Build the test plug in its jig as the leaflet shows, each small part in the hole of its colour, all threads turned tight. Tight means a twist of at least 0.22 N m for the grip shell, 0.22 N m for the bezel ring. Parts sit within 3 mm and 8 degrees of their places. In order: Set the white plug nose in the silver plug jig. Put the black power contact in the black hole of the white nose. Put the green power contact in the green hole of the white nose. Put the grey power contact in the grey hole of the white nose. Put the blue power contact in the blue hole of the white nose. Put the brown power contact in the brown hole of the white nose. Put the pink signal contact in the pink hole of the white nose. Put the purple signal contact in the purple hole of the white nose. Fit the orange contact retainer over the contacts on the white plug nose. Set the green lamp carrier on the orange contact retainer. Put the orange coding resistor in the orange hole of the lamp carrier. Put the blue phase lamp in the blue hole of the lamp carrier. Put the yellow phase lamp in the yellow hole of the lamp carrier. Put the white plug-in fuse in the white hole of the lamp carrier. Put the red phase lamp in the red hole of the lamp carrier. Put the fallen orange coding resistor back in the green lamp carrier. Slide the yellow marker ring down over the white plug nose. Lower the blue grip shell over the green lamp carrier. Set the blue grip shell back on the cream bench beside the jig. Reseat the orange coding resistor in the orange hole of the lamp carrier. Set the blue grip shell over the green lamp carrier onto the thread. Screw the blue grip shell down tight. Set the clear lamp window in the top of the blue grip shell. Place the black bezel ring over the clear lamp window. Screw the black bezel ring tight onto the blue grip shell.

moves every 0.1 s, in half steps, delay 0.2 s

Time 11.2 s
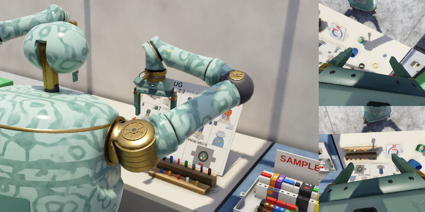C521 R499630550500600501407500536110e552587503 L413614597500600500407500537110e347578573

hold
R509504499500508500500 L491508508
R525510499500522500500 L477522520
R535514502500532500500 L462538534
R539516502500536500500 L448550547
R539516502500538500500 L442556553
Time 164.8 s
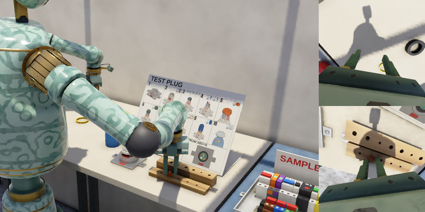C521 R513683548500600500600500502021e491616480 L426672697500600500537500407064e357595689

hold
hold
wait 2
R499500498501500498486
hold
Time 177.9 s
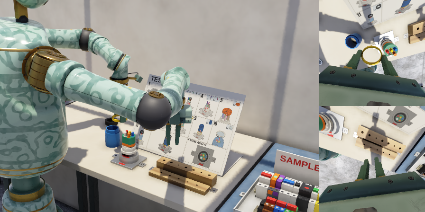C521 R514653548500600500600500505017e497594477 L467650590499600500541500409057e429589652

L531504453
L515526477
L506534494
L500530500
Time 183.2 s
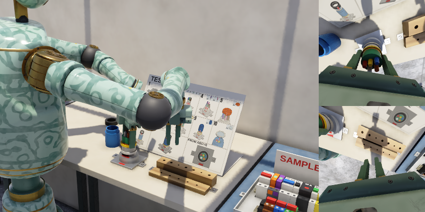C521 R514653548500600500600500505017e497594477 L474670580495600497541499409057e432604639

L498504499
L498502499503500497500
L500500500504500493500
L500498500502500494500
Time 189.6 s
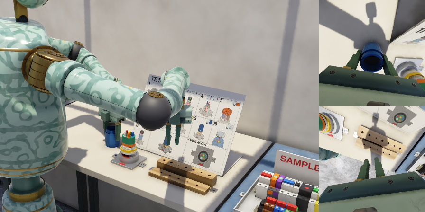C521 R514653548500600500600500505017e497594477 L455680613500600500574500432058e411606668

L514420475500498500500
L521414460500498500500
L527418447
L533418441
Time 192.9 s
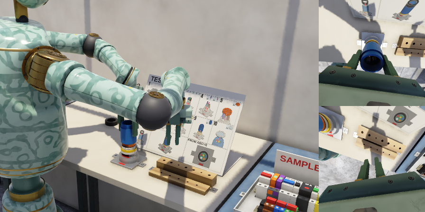C521 R514653548500600500600500505017e497594477 L473659580500600500576500435058e434592641

hold
hold
L498498499
hold
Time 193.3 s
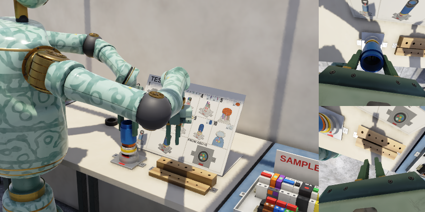C521 R514653548500600500600500505017e497594477 L473659580500600500576500435058e434592641

hold
hold
hold
L501500498499500502500
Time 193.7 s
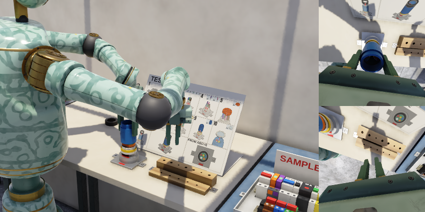C521 R514653548500600500600500505017e497594477 L473659580500600500576500435058e434592641

L501502498
L499504498
L498506499
L500508500
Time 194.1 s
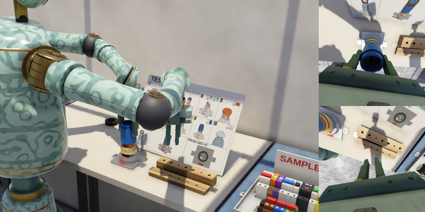C521 R514653548500600500600500505017e497594477 L473660580499600499576500435058e434593641

L500510500
L500510500
L500508500
L498508499
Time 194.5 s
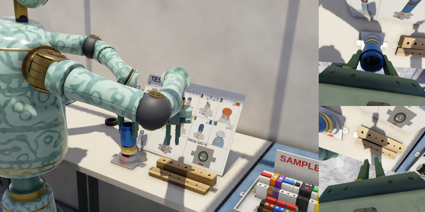C521 R514653548500600500600500505017e497594477 L473662580499600499576500435058e434594640

L498508499
hold
hold
hold
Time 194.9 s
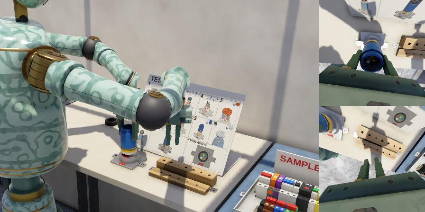C521 R514653548500600500600500505017e497594477 L473664580499600499576500435058e434596640

L498500499500484500500
L498500499500468500500
L500498500498462499500
L500498500498462499500
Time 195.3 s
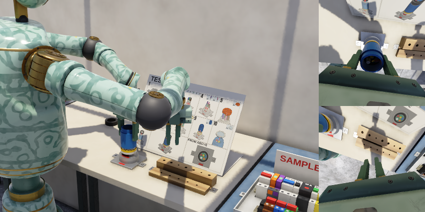C521 R514653548500600500600500505017e497594477 L473664580499600499581500441058e434595640

L498498499499458502500
L497496497499456502500
L498496499500470500500
L499492502502486501500
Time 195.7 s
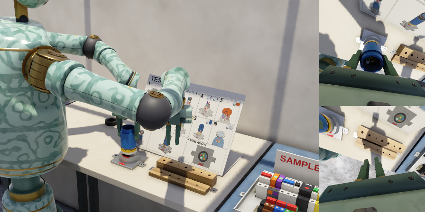C521 R514653548500600500600500505017e497594477 L473664580499600498593500464059e434593640

hold
L499488504
L499492502
L500492500
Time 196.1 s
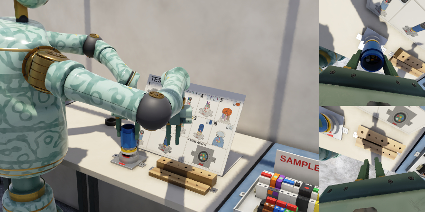C521 R514653548500600500600500505017e497594477 L473663580499600498596501474058e435592640

L500490500
L498490499
hold
L500496500
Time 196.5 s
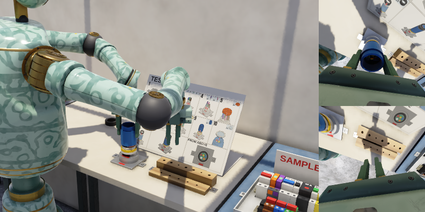C521 R514653548500600500600500505017e497594477 L473661580499600499596501473058e435591640

hold
hold
hold
hold
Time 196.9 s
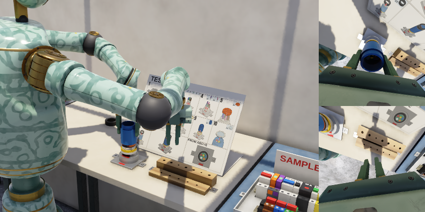C521 R514653548500600500600500505017e497594477 L473660580499600499596501473058e435590641

L499498498
hold
L501496498
L500496500498500499500
hold
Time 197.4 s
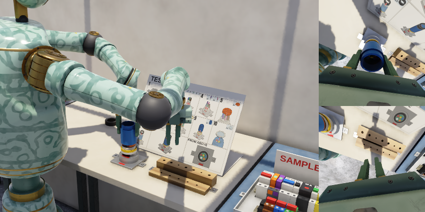C521 R514653548500600500600500505017e497594477 L473660580499600499596501473058e435590640

L499498498
L499498498499500502500
L501498498
L500498500
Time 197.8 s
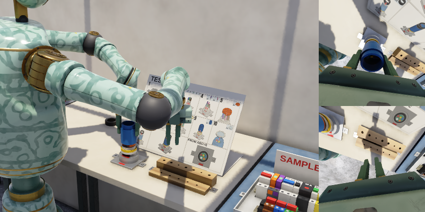C521 R514653548500600500600500505017e497594477 L473660579499600498596501473058e435590640

hold
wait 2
L498496499
L498492499501500498500
L498488499
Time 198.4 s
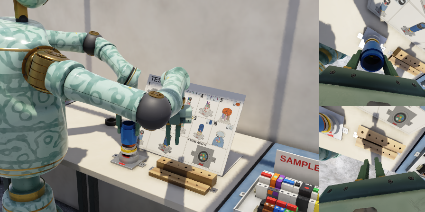C521 R514653548500600500600500505017e497594477 L473660579498600498596501473058e435590640

L498486499
L500486500
L500484500
L499484502
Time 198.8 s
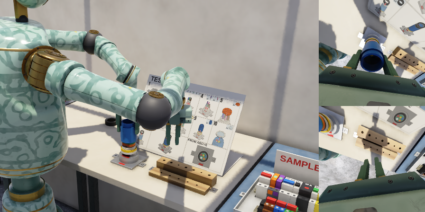C521 R514653548500600500600500505017e497594477 L473657579499600498596500473058e435588641

L498486501
L498486499
L501484498
L501480498
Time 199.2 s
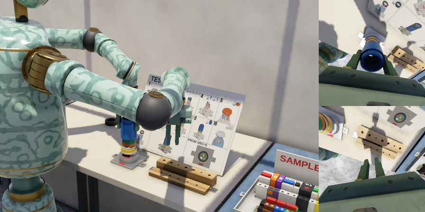C521 R514653548500600500600500505017e497594477 L473654579499600498596500473058e435586641

L498478499
L498478499
L500480500
L500488500
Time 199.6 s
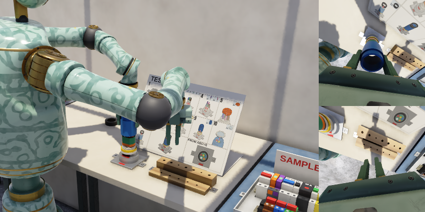C521 R514653548500600500600500505017e497594477 L473650579499600498596500473058e435583641

hold
hold
hold
hold
L498488499
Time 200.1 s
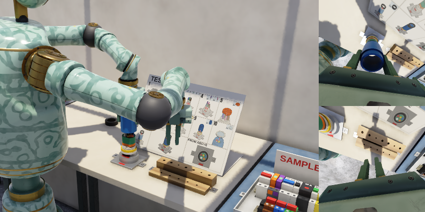C521 R514653548500600500600500505017e497594477 L473648579499600498596500473058e435582641

L497478503500502500500
L486472525500508500500
L473476548500514500500
L463500566500520500500
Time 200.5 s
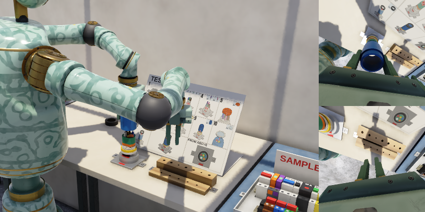C521 R514653547500600500600500505017e497594477 L472644581499600498596500470058e434580644

L456528574502524501500
L456548574502524501500
L461560567502522499500
L464568562502520499500
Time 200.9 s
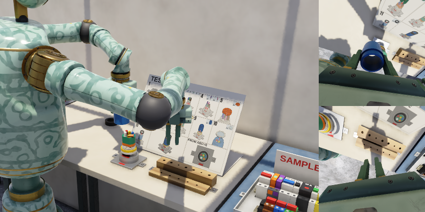C521 R514653548500600500600500505017e497594477 L463649597499600498589500455058e425584659

L468572557502520501500
L470568549502516501500
L476562539502512499500e464550520
L484554524502508499500e474546511
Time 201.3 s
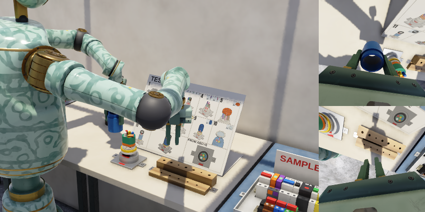C521 R514653548500600500600500505017e497594477 L456665609500600499582500442058e415595668

L492548512
L496544505
L498540499500500500500
L501524498
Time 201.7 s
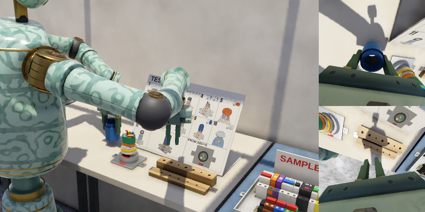C521 R514653548500600500600500505017e497594477 L454676613500600500580500439058e411604669

hold
hold
hold
L498502499
L498506499
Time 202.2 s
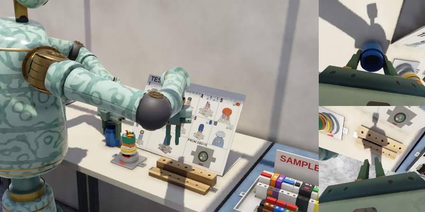C521 R514653548500600500600500505017e497594477 L454679613500600500580500439058e411606668

hold
hold
L500502500500500500527
hold
hold
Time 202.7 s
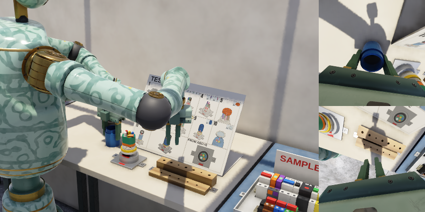C521 R514653548500600500600500505017e497594477 L454680613500600500580500439058e410607668

hold
hold
hold
R481498513500498500513 L500482500
R462494528 L500462500
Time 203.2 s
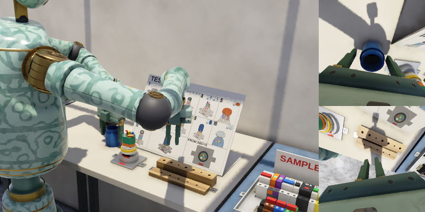C521 R514653548500600500600500505017e497594477 L454680613500600500580500439085e410607668

R445492542501496498500 L498446499
R434492553501496498500 L497434503
R428490557500496500500 L485428523
R428490557500494500500e515518561 L472430544
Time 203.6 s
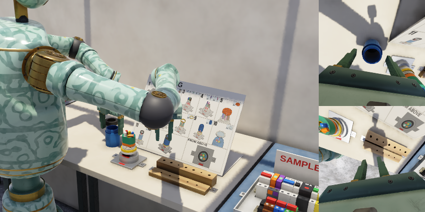C521 R503652557500600500600499507030e500596484 L454669613500600500580500439085e411599671

R428490557 L459442565500502500500
R428492557500496500500 L452456575
R431494554500494500500 L457468566
R442500545 L469480545
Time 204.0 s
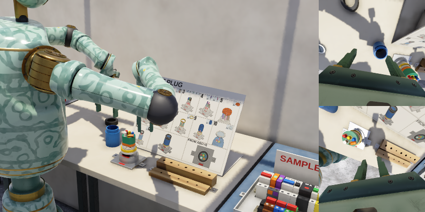C521 R486650570501600500599499511030e503599499 L446656626501600500579499439085e399590681

R460518529 L485490523
R479532514
R492532506502498501500
R498526501
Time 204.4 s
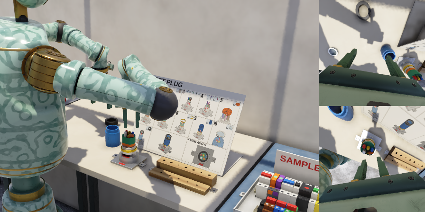C521 R477653577501600500599499512030e503603509 L442653632501600500579500439085e392588684

R498514499
hold
R501500498
hold
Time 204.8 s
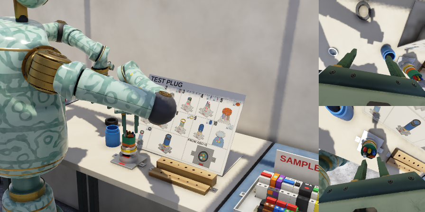C521 R477657577501600501599499513030e502605509 L442653632500600500579500439085e392588684

hold
hold
R499504502
R499508502
R500506500
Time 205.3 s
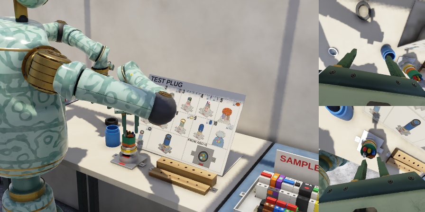C521 R477658577501600501599499513030e502605509 L442653632500600500579500439085e392588684

R500504500
R500504500
hold
R499502498
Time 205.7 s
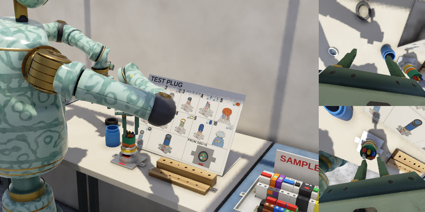C521 R477659577501600501599499513030e502606509 L442654632500600500579500439085e392588684

hold
R500500500
hold
hold
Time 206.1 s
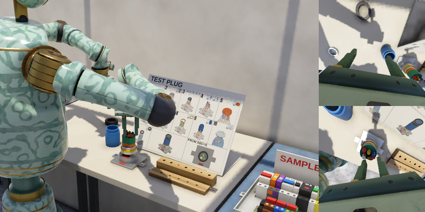C521 R477659577501600501599499513030e502606509 L442653632500600500579500439085e392588684

hold
R498500499500498500500
R498504501
R498508501
R498508499
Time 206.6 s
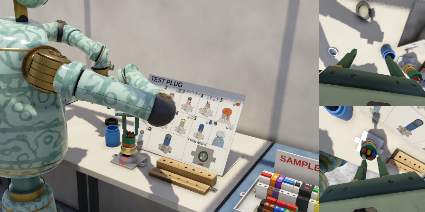C521 R477660577501600501599499514030e502606509 L442653632500600500579500439085e392588684

R501508498
R501510498
hold
hold
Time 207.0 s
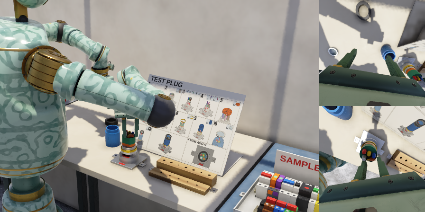C521 R477662577501600501599499514030e501607509 L442653632500600500579500439085e392588684

hold
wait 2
R500500500500500500497
R500500500500500500496
R498500499500500500497
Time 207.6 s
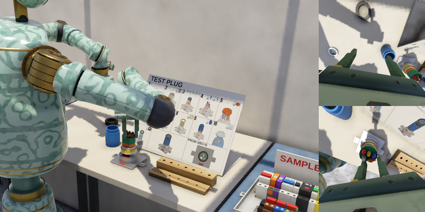C521 R477662577501600501599499514027e501608509 L442654632500600500579500439085e392588684

R498498499
R498498499500500500497
hold
R500500500
hold
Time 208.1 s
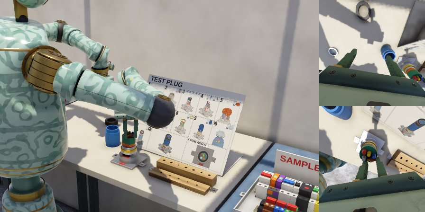C521 R477662577500600501599499514024e501608509 L442654632500600500579500439085e392588684

hold
R499498498
R499496496
R501494496
R501492498
R499484498
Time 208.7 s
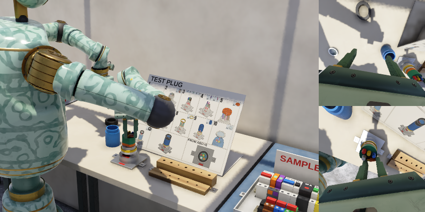C521 R477662577500600501599499514024e501607508 L442654632500600500579500439085e392588684

R499476498
R498474499
R498476499
R500486500
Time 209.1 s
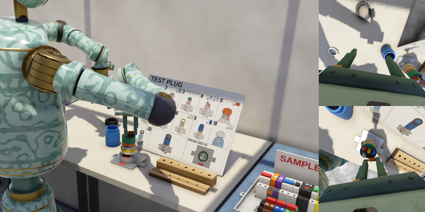C521 R477657576501600501599499514024e502605508 L442653632500600500579500439085e392588684

R500494500
hold
hold
hold
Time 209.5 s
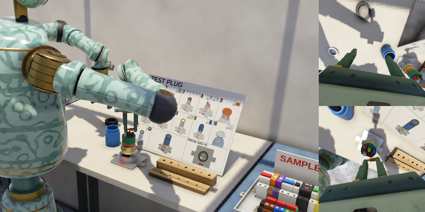C521 R477655576500600501599500514024e502604508 L442654632500600500579500439085e392588684

R500490500
R501480498498502499500e501496502
R505472491498510499500
R511470485500522500500
R517484478500530500500
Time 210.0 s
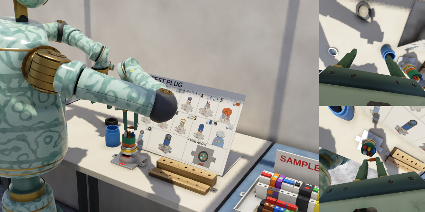C521 R477653576501600500599499512024e503602508 L442653632500600500579500439085e392588684

R521504473500536500500
R521512473500538500500
R520514475500536500500
R520514475500536500500
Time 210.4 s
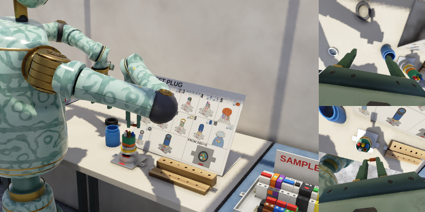C521 R481651571500600500599500488024e502603501 L442654632500600500579500439085e392588684

R521514473500538500500
R521514473500536500500
R519514472500536500500
R520514475500536500500
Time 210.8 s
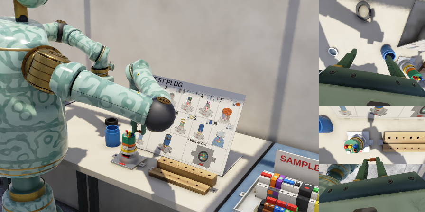C521 R486654565500600500592500460024e500605494 L442654632500600500579500439085e392588684

R520514477498536499500
R520514475498538499500
R521514473500536500500
R521512473501536498500
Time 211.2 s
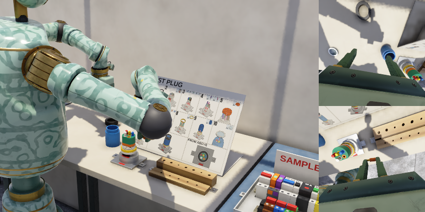C521 R491657560500600500577500436024e498607487 L442653632500600500579500439085e392588684

R518514474501536498500
R518514474500536500500
R520514475500536500500
R520514475500536500500
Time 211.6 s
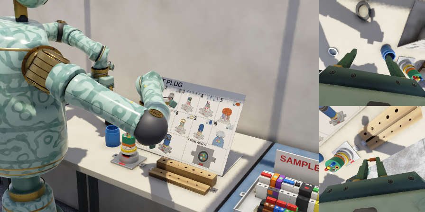C521 R496661554501600500556500417024e495608481 L442653632500600500579500439085e392588684

R521514473500536500500
R521514473500538500500
R520514475500538500500
R520514475500536500500
